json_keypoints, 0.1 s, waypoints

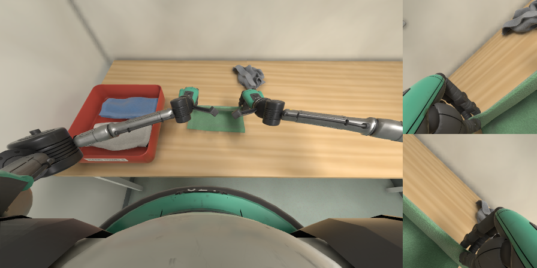R 504 -187 884, 32 -1 -95, 94 13 31, 2, tips 15 37 125, 22 54 126, 4 53 126, -12 47 121, -27 49 110. L 518 33 885, 33 0 -94, -93 14 -33, 2, tips 15 -35 125, 22 -52 126, 4 -53 127, -13 -47 122, -28 -49 110. Base. Head 0 57. Camera 93 0 1355, 49 0 -87, 0 -100 0
{"right": {"points": [465.9, -185.8, 998.1, 493.4, -188.0, 880.8, 514.1, -185.0, 887.7], "thumb": [15.0, 36.5, 124.9], "index": [21.7, 53.6, 126.4], "middle": [3.5, 53.4, 126.5], "ring": [-12.4, 47.3, 121.3], "little": [-27.2, 48.7, 109.6]}, "left": {"points": [478.3, 32.8, 997.7, 508.0, 34.3, 880.9, 528.5, 31.3, 888.1], "thumb": [15.0, -35.2, 125.5], "index": [22.4, -51.7, 126.1], "middle": [4.2, -52.6, 127.0], "ring": [-12.7, -47.5, 122.0], "little": [-27.8, -48.6, 109.7]}, "base": [0.0, 0.0, 0.000], "head": [-0.001, 0.999]}

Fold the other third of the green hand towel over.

{"right": {"points": [422.1, -182.9, 973.6, 460.2, -185.4, 859.4, 478.5, -182.7, 867.2], "thumb": [16.1, 51.4, 119.8], "index": [20.4, 42.7, 122.3], "middle": [4.1, 47.4, 123.4], "ring": [-12.4, 47.2, 121.3], "little": [-27.1, 48.7, 109.6]}, "left": {"points": [438.1, 33.8, 973.2, 478.3, 35.1, 859.7, 496.4, 32.4, 867.8], "thumb": [16.6, -51.6, 120.5], "index": [20.5, -41.2, 122.2], "middle": [3.9, -47.0, 124.2], "ring": [-12.6, -47.4, 121.7], "little": [-27.7, -48.6, 109.7]}, "base": [0.0, -0.2, -0.001], "head": [0.015, 0.997]}
